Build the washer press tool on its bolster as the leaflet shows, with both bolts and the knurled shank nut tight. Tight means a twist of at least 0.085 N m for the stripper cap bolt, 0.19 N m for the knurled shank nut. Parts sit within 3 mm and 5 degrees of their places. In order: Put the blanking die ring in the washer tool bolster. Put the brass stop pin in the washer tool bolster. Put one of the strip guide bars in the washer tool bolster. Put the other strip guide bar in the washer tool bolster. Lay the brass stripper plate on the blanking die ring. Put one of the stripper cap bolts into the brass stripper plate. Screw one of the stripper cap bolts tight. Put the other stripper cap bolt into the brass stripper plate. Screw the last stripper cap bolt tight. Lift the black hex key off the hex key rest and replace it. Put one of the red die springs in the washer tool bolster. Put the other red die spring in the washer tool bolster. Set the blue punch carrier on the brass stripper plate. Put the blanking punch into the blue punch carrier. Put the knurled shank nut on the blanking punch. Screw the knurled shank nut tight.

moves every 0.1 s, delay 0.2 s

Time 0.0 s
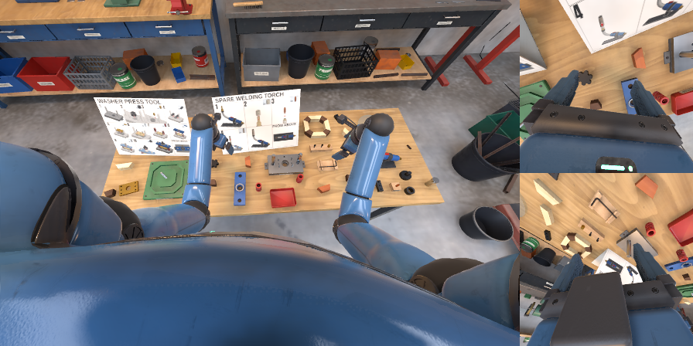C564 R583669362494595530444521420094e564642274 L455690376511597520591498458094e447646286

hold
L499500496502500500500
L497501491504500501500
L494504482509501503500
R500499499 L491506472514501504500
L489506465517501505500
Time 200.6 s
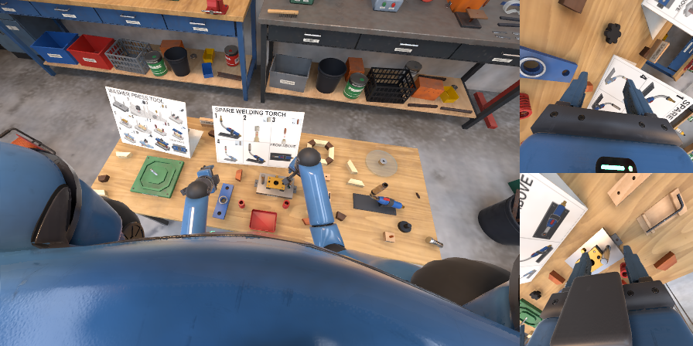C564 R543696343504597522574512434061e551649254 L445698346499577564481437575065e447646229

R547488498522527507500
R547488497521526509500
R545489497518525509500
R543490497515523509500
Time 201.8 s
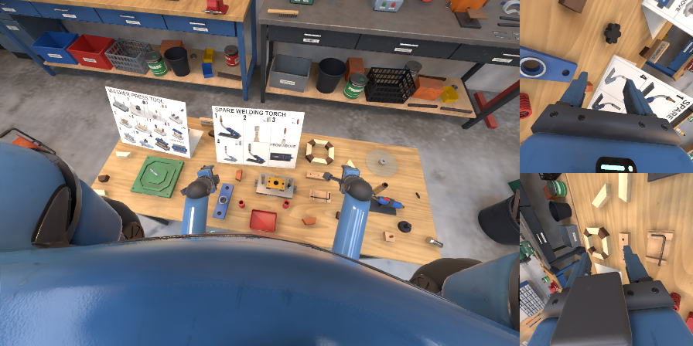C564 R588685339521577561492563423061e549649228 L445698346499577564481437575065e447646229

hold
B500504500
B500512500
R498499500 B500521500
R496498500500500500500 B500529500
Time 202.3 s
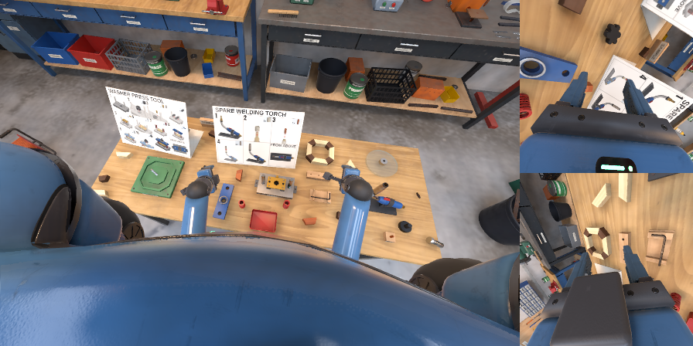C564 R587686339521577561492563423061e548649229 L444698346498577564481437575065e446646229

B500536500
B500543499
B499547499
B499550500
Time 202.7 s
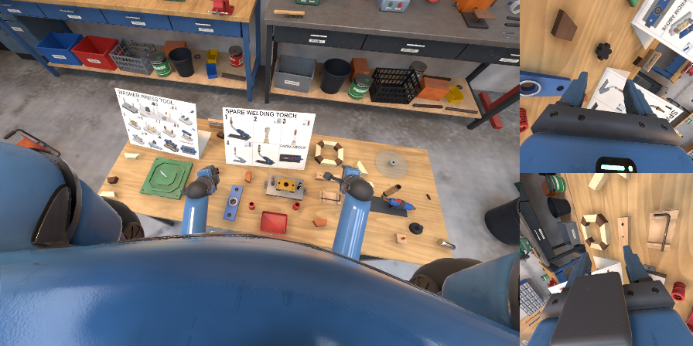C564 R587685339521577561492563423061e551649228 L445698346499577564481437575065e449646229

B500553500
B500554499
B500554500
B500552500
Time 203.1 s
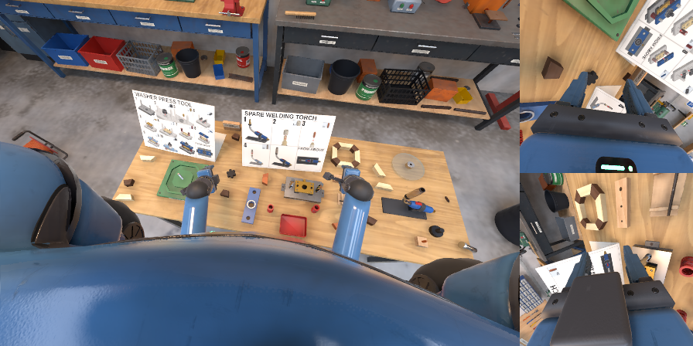C564 R587685339521577561492563423061e549649229 L445698346499577564481437575065e447646229

B500549500
B499544500
B499538499
B500531499
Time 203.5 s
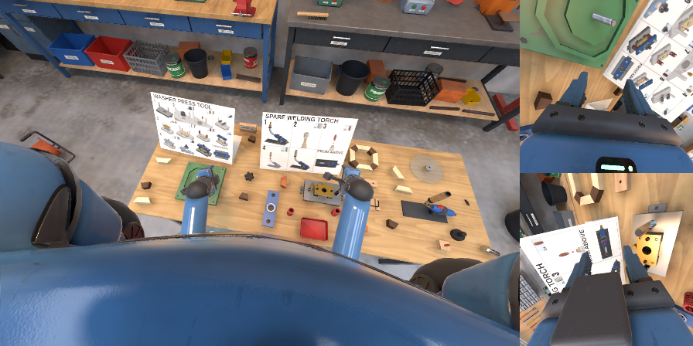C564 R588685339521577561492563423061e553649228 L446698346499577564481437575065e451646228

B500524500
B500516500
B500508500
hold
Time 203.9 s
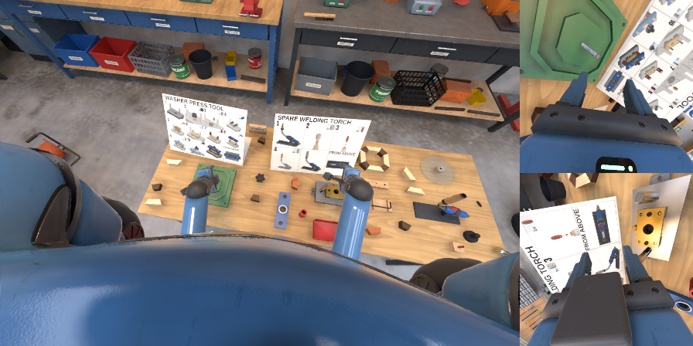C564 R588685339521577561492563423061e550649228 L446698346499577564481437575065e448646229

hold
hold
R500500500
hold
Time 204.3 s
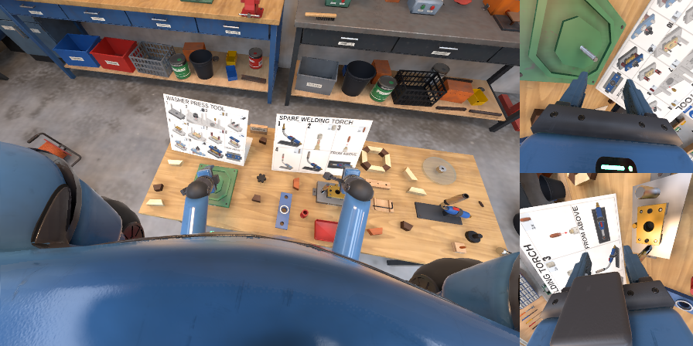C564 R587685339521577561492563423061e549649229 L445698346499577564481437575065e447646229

hold
hold
hold
hold
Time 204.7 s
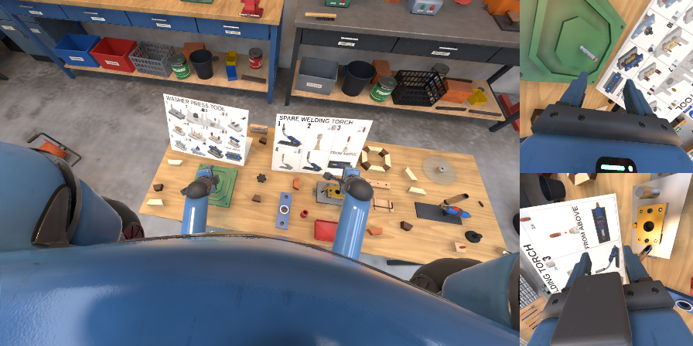C564 R588685339521577561492563423061e550649228 L445698346499577564481437575065e448646229

R506502497
R513504493499500501500
R523506488498500502500
R532509484498500502500
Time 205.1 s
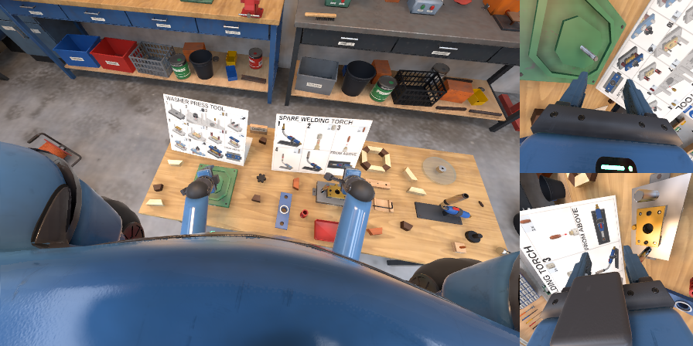C564 R589686338521577561492563423061e549649229 L445698346499577564481437575065e447646229

R539512479497500502500
R544514477497500503500
R546514477497500503500
R546514476496500503500
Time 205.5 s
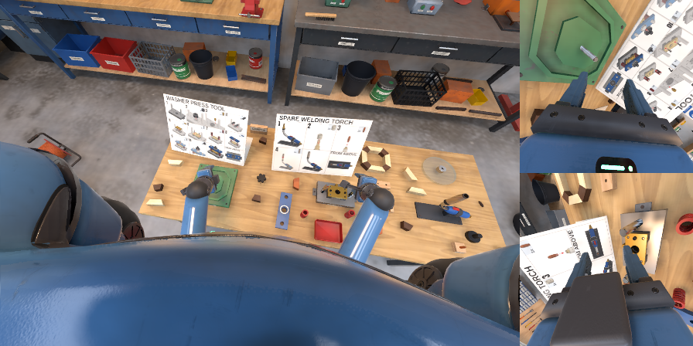C564 R604690330517580558490560421061e548650231 L445698346499577564481437575065e448646229

R543512477496500503500
R541512479497500502500
R542513478496500502500
R543514477496500503500
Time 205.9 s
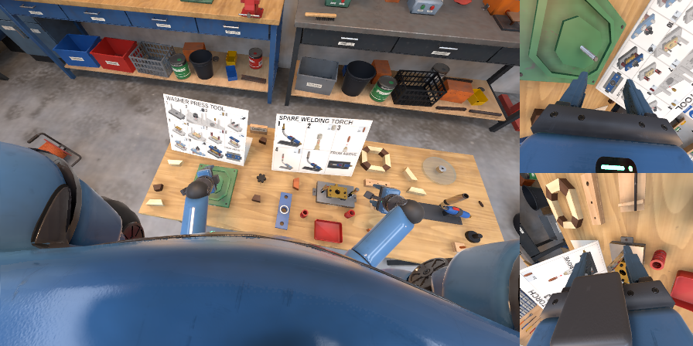C564 R626697319513583554487555418061e554650240 L445698346499577564481437575065e447646229

R539518480497500503500
R531523484497500502500
R520526489
R510527494
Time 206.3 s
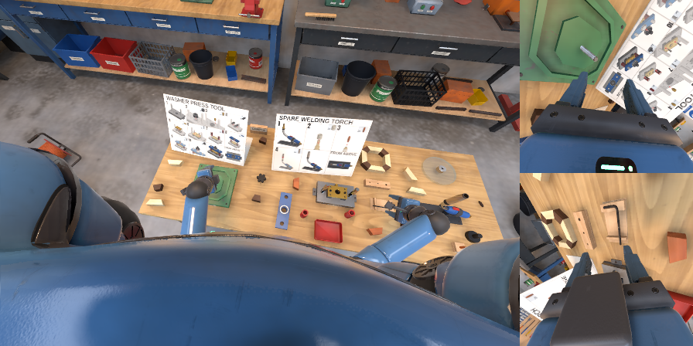C564 R643706310508586550485551415061e566649246 L445698346499577564481437575065e447646229

R504522498499501500500
R500514499
R500506500
R500501500
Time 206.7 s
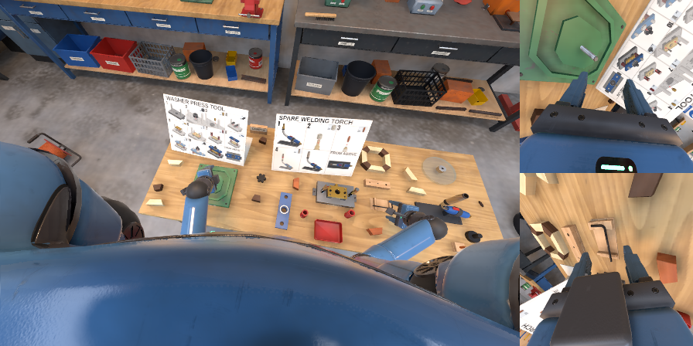C564 R646715309508587549484550415061e570648247 L445698346499577564481437575065e447646229

R500500500
hold
R500500500500500500460
R500503502
R501506504
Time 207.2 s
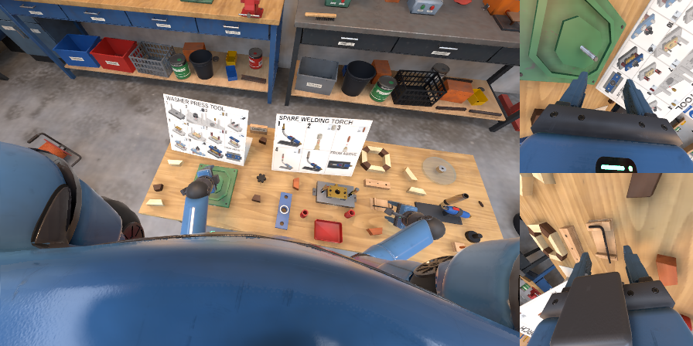C564 R646716309508587549484550415061e570648247 L445698346499577564481437575065e447646229

R501509506
R501512507500500499500
R501514508
R501514508
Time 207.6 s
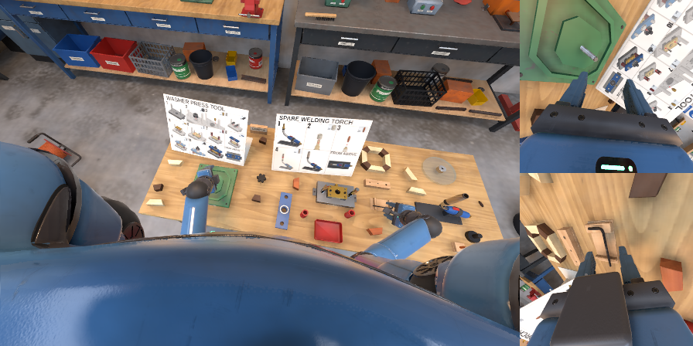C564 R646719311509587549485550415038e572648248 L445698346499577564481437575065e447646229

R501512507
R501509505
R501505503
R500503502
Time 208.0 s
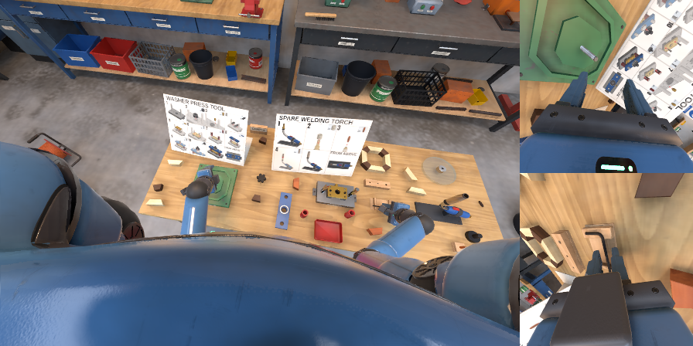C564 R647725314509587549485550415021e575647250 L445698346499577564481437575065e447646229

hold
hold
R500501501500499500480
hold
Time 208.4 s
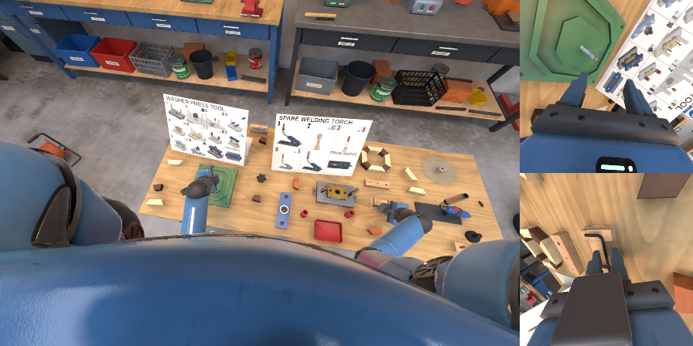C564 R647726315509587549485550415020e576646251 L445698346499577564481437575065e447646229

hold
hold
hold
hold
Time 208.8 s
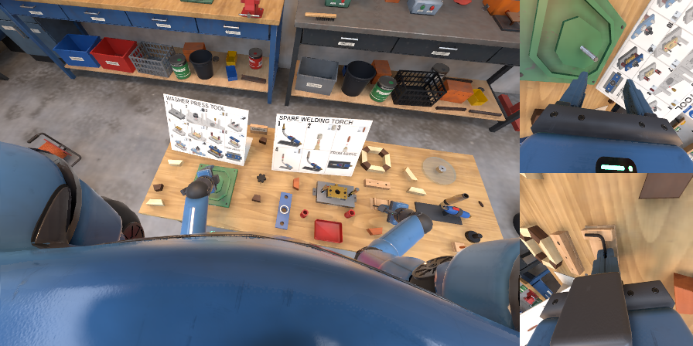C564 R647726315509587549486550415005e576646251 L445698346499577564481437575065e447646229

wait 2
R500494499
R499487499
R499478501500499498500
R497470501500495495500
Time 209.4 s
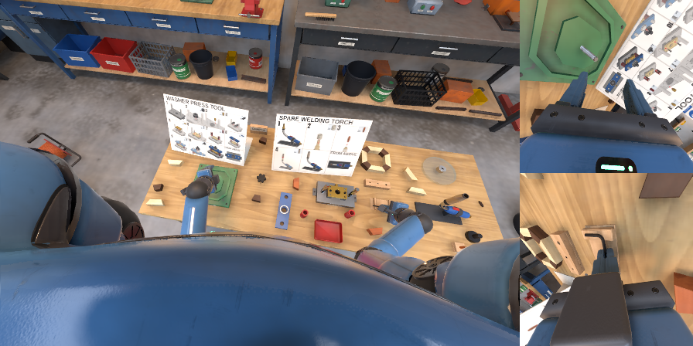C564 R647725314509587549486550415004e575647250 L445698346499577564481437575065e447646229

R492461501499489489500
R488456503498484483500
R483456504497479478500
R479457505496475474500
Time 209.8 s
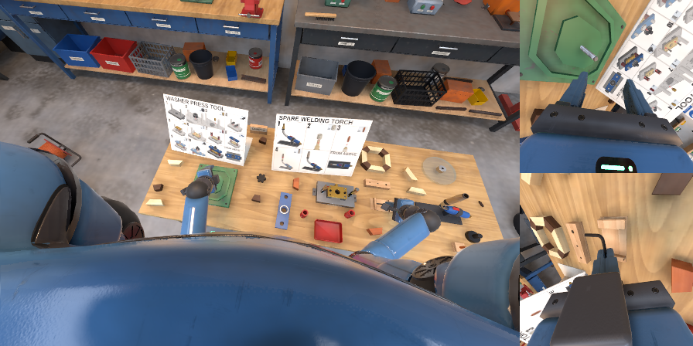C564 R645712315513586549497550413004e569648248 L445698346499577564481437575065e447646229

R477460505494475473500
R475464505493476473500
R471467506492476473500
R466471507490476472500
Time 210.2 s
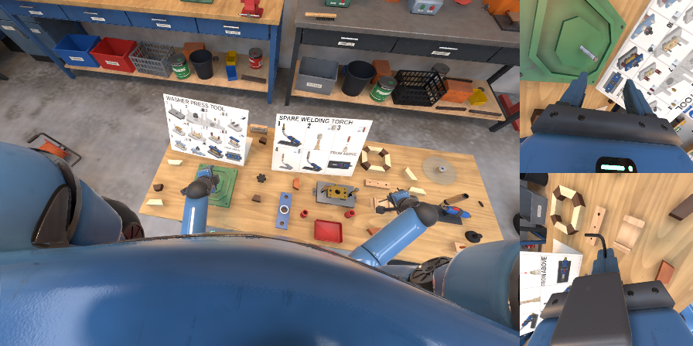C564 R635691317529582550549532419004e553650239 L445698346499577564481437575065e447646229

R461479507488476471500
R459489507487476471500
R461501507486478472500
R464511507485480474500
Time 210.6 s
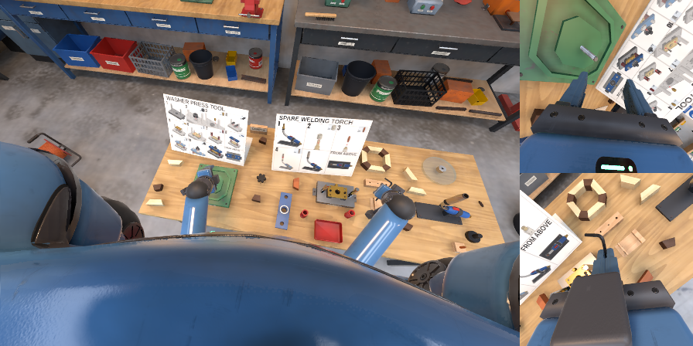C564 R622681319542575550579497438004e545649230 L445698346499577564481437575065e447646229

R466522507483481474500
R468530506482481473500
R470535505480481472500
R474536504479482473500
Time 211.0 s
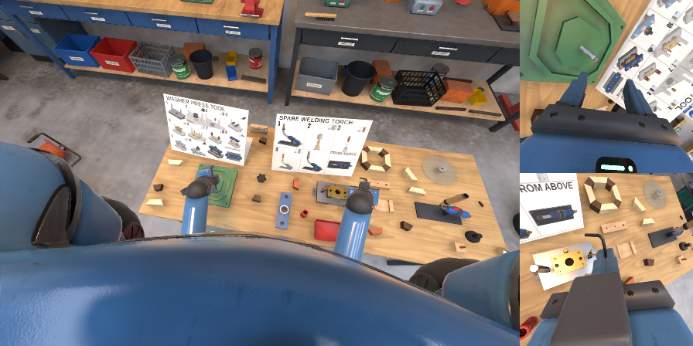C564 R603687323559565548580445476004e548647217 L445698346499577564481437575065e447646229

R479532503481485476500
R484527503484489481500
R489520502488492487500
R493513501492495492500
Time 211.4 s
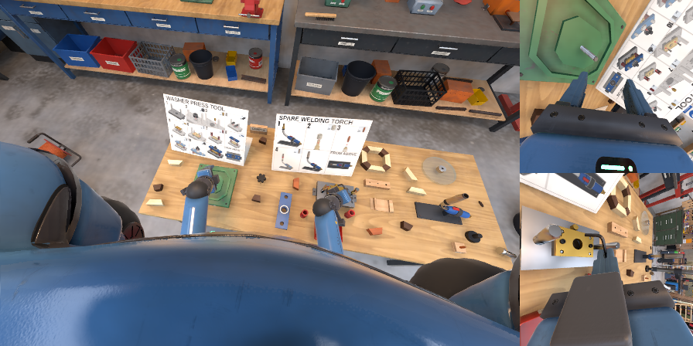C564 R592702325570554546554417515004e554648222 L445698346499577564481437575065e447646229

R497507500496498496500
hold
hold
R499501499
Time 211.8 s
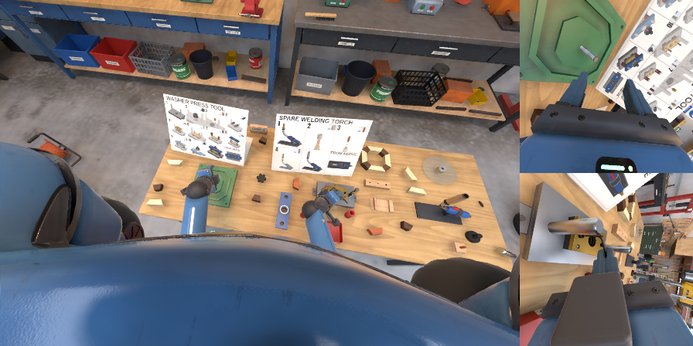C564 R590707325573551546543414527004e555649224 L445698346499577564481437575065e447646229

R499503498500499500500
R500503499
R500503500
R500502500
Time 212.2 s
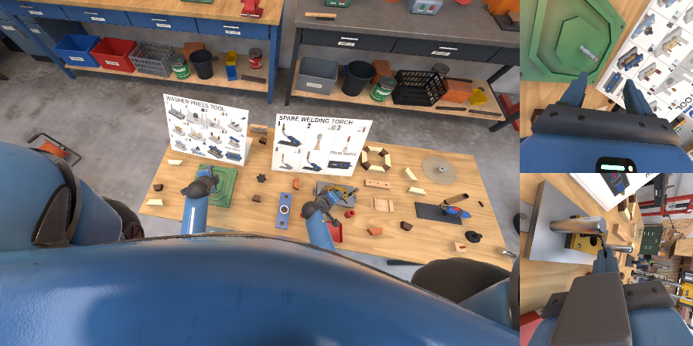C564 R590708325573551546543414527004e555649224 L445698346499577564481437575065e447646229

R500502500
R500502500
R500503499
hold
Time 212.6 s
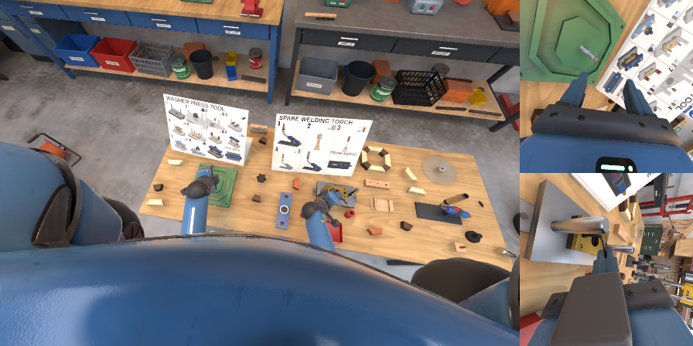C564 R590709325573550547543414527004e555649224 L445698346499577564481437575065e447646229

R500502499499501500500
R499502499498504500500
R498502498499506500500
R499502498499505500500
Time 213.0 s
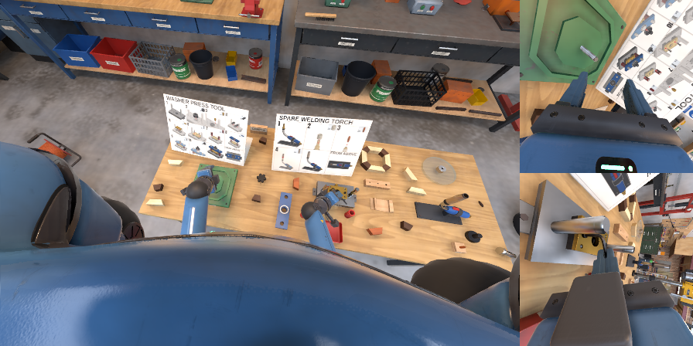C564 R590709325574550546543413526004e555649225 L445698346499577564481437575065e447646229

R500502499
hold
hold
R501502500499496501500
R502502501499491501500
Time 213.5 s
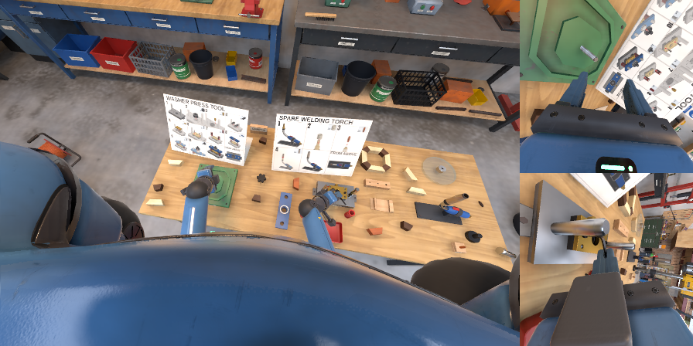C564 R589709325576550541544413523004e555649227 L445698346499577564481437575065e448646229

R503502502499490500500
R503502502499491499500
R502502501498494500500
hold
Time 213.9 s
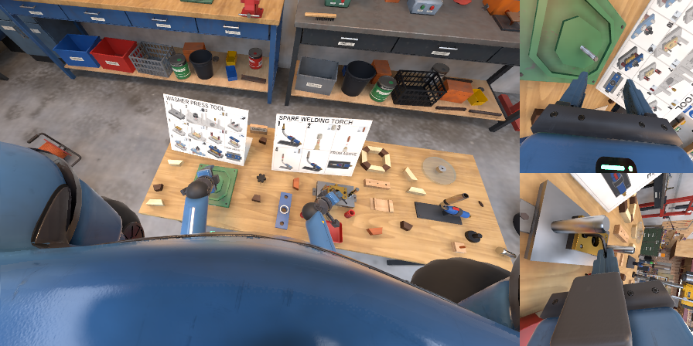C564 R590709325571550549542414527004e554649223 L445698346499577564481437575065e447646229

hold
hold
R499502499499504500500
R498502498499508500500
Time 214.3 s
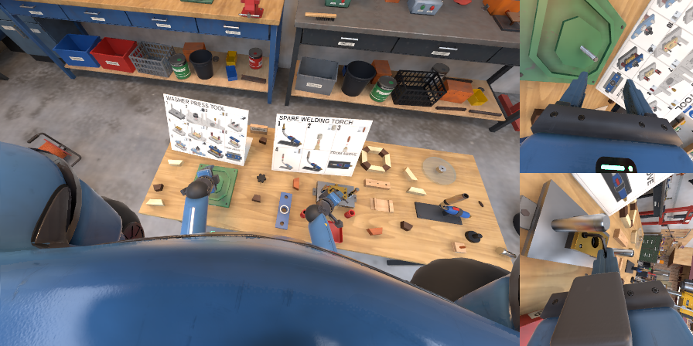C564 R591709326569551552541414530004e554648221 L445698346499577564481437575065e447646229

R497502497499510500500
R497502497499511500500
R497502497499511500500
R497502497499509500500
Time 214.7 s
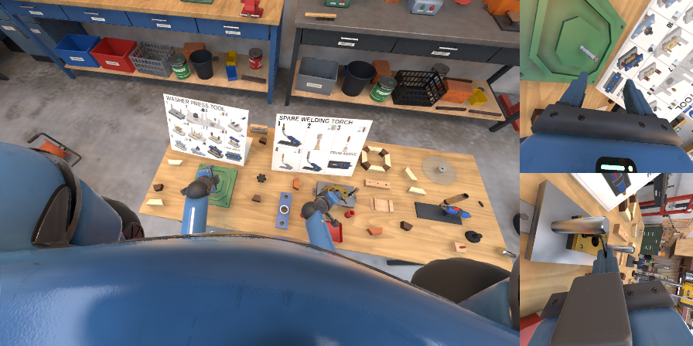C564 R589709325575550543544414524004e555649227 L445698346499577564481437575065e447646229

R498502498499505501500
R500501499499502501500
hold
hold
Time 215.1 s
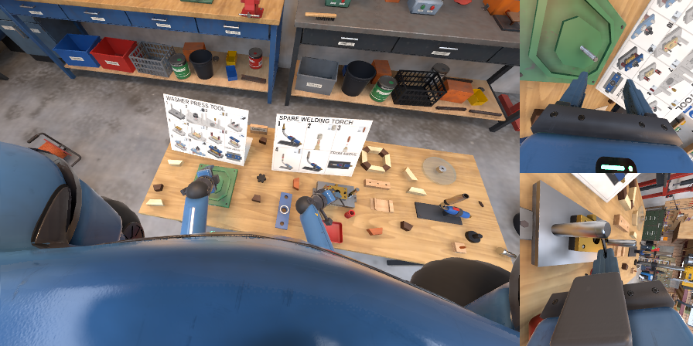C564 R588709324579551534547414520004e554650230 L445698346499577564481437575065e447646229

R499500499500504500500
R497500499500508500500
R496500498499511500500
R496500498500513501500
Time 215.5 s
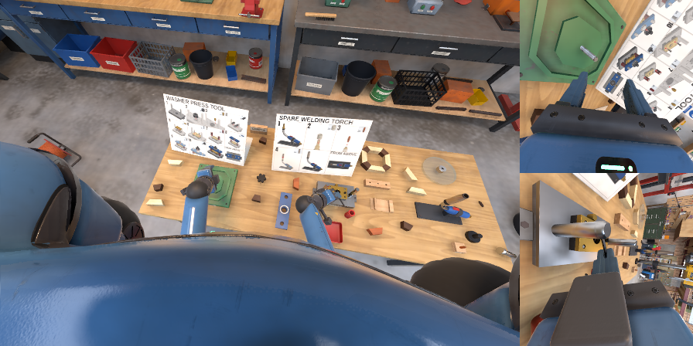C564 R588710324580551531548414518004e554650234 L445698346499577564481437575065e447646229

R495500498500514501500
R495500498500513500500
R495500498500513500500
R495500499500514501500
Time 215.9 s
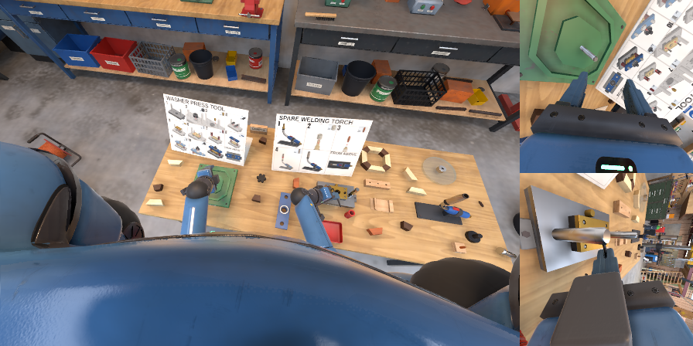C564 R586710323584551517550414510004e553650240 L445698346499577564481437575065e447646229

R494500499500514501500
R494500499500513501500
R496499499501509501500
R498499500501503500500
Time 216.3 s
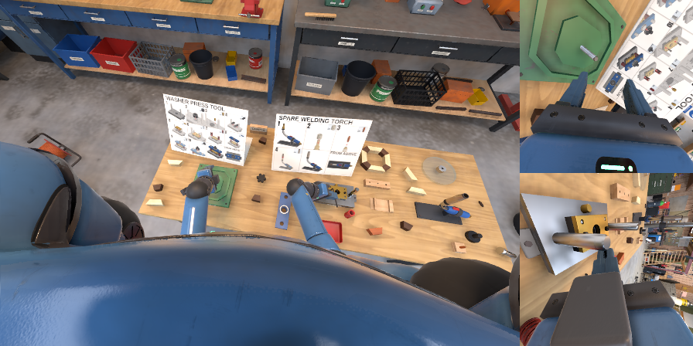C564 R584710323586551499551414500004e550649251 L445698346499577564481437575065e447646229

R500499500500497500500
R502499500499493500500
R503499500498491500500
R503499500498491500500
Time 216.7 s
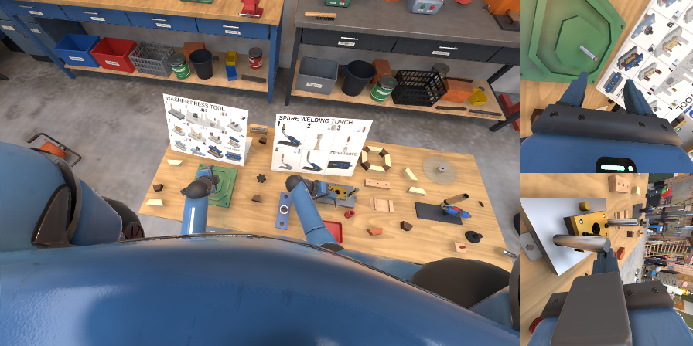C564 R584710322586551496551414499004e550649252 L445698346499577564481437575065e447646229

R502500500498495500500
R501500500
hold
hold
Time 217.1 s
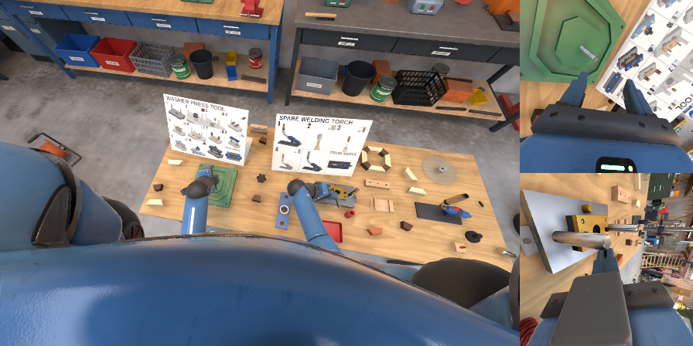C564 R585709323586551503551414506004e551650249 L445698346499577564481437575065e447646229

hold
R501498499
R501497499
R500496499500500500500
R500495499
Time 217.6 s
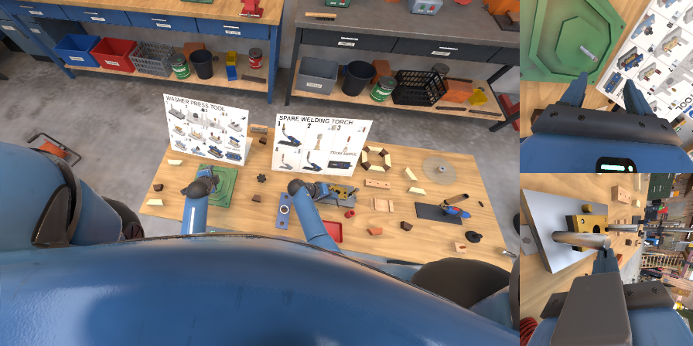C564 R585709323586551503551414506004e551650248 L445698346499577564481437575065e447646229

R500495500
R500497500
hold
R500499501
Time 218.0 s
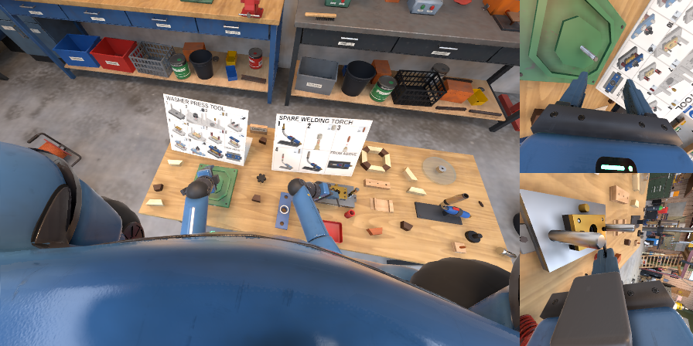C564 R585707323586552503551414506004e551650248 L445698346499577564481437575065e447646229

hold
hold
hold
R506499499500498500500
R514499498500495500500
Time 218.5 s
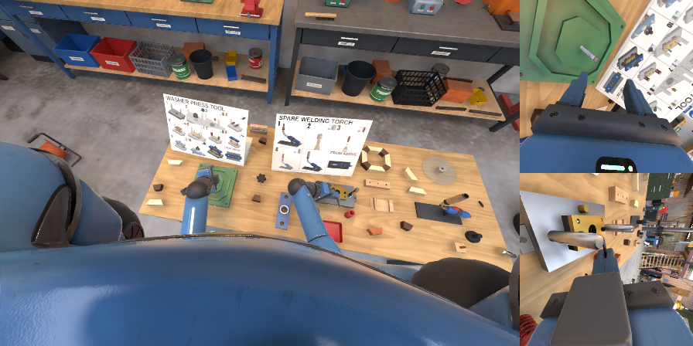C564 R586707323586551503551414506004e551650248 L445698346499577564481437575065e447646229

R523499497501492501500
R531498496501489501500
R531498497501485500500
R527499499501482500500
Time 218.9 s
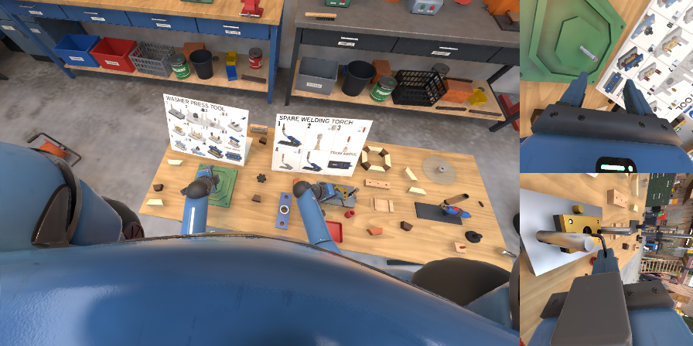C564 R592707322585552509552415510004e553650242 L445698346499577564481437575065e447646229

R521500500500482500500
R514501501500483499500
R508501501500487499500
R505501501500492500500
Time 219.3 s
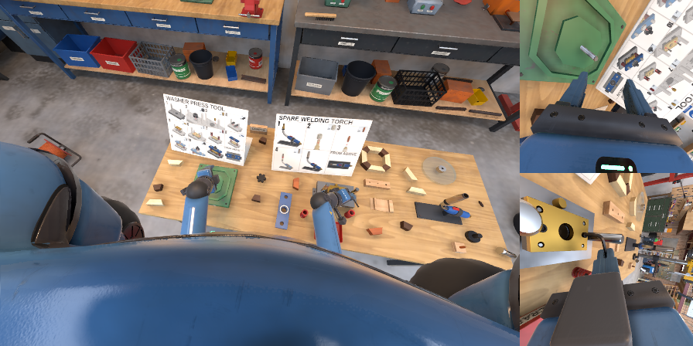C564 R604707322579553532548415523004e552649227 L445698346499577564481437575065e447646229

R502500500500496500500
hold
R500500500
hold
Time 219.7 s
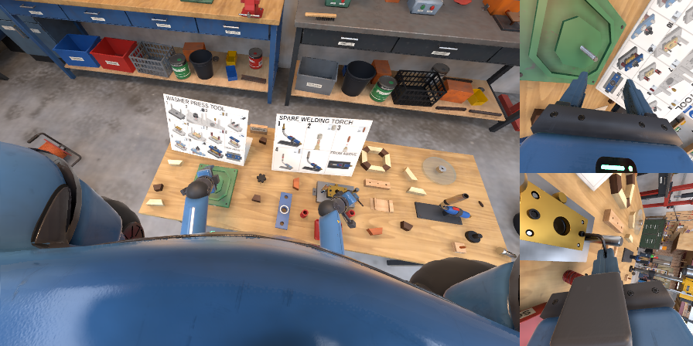C564 R606707322575553540545415528004e551649224 L445698346499577564481437575065e447646229

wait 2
R501501500
R501503500
R500504500501499500500
hold
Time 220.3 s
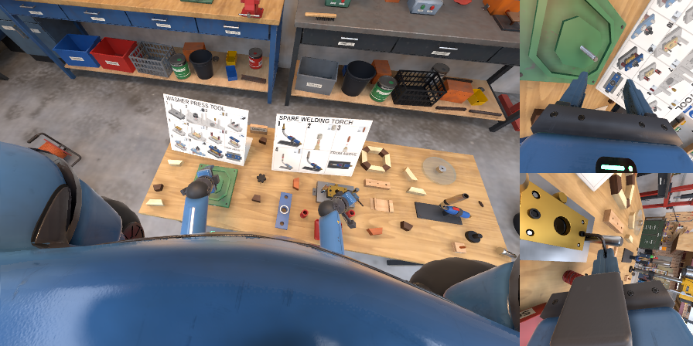C564 R606708322575553540545415528004e551649224 L445698346499577564481437575065e447646229

R500502500500500500500
R500502500
R500502500
R500503500
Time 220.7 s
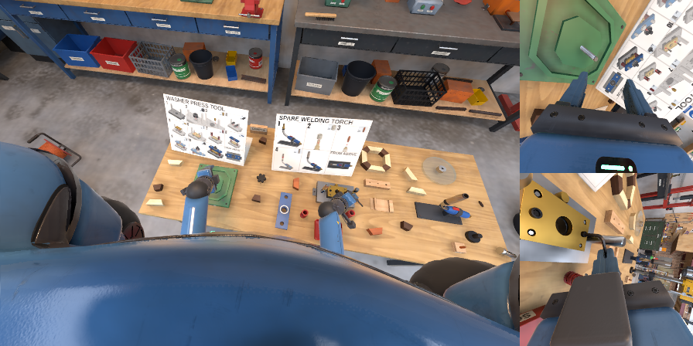C564 R606709322575552541544415528004e551649224 L445698346499577564481437575065e447646229

hold
hold
R499503499499504501500
R498503498499507501500
